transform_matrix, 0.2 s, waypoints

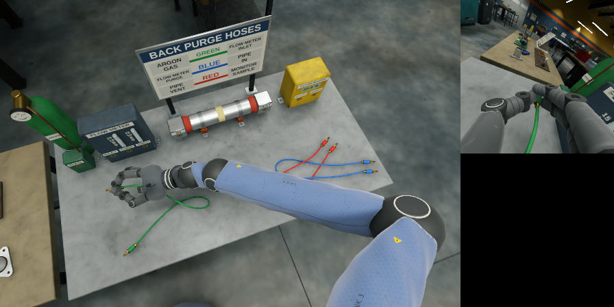R 685 -205 174, 36 86 -35, 88 -20 43, 0, tips 0 -10 175, 15 0 174, -15 16 179. Base. Camera 326 -429 992, 35 -17 -92, -45 -89 -1
matrix: -0.300 0.882 0.363 0.685 0.463 -0.198 0.864 -0.205 0.834 0.427 -0.349 0.174; gripper: 0.000; thumb: 0.000 -0.010 0.175; index: 0.015 0.000 0.174; middle: -0.015 0.016 0.179
base: 0.000 0.000 0.000

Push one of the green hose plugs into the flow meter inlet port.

matrix: -0.221 0.835 0.504 0.704 0.506 -0.344 0.791 -0.206 0.834 0.430 -0.347 0.169; thumb: 0.000 0.015 0.160; index: 0.015 -0.014 0.166; middle: -0.015 -0.015 0.164
